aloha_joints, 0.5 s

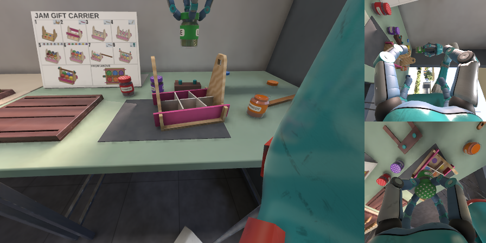R joints 112 94 -98 120 -65 84 85, 365 -354 208, -3 5 -100, -76 65 6, 35, tips 0 -23 121, 24 0 122, 0 25 122, -25 0 122. L joints 30 24 -27 124 77 -44 -160, 389 -19 215, 18 -98 -1, 70 12 70, 91, tips 0 52 123, 52 0 123, 0 -52 123, -53 0 123. Torso joints 396. Base. Head -49 38. Camera 134 -65 184, 52 -60 -61, -75 -66 0
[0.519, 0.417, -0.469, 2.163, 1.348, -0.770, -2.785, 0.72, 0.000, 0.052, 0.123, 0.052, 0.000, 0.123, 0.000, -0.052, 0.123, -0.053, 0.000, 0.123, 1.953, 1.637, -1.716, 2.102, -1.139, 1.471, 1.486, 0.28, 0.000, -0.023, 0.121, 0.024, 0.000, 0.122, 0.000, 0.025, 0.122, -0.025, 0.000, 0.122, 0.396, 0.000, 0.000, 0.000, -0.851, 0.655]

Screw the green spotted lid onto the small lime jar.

[0.519, 0.417, -0.469, 2.164, 1.349, -0.770, -2.785, 0.72, 0.000, 0.053, 0.123, 0.052, 0.000, 0.123, 0.000, -0.053, 0.123, -0.053, 0.000, 0.123, 1.986, 1.213, -1.550, 1.977, -1.031, 1.516, 0.843, 0.16, 0.000, 0.008, 0.100, -0.019, 0.000, 0.087, 0.000, -0.018, 0.087, 0.018, 0.000, 0.089, 0.396, 0.000, 0.000, 0.001, -0.850, 0.655]
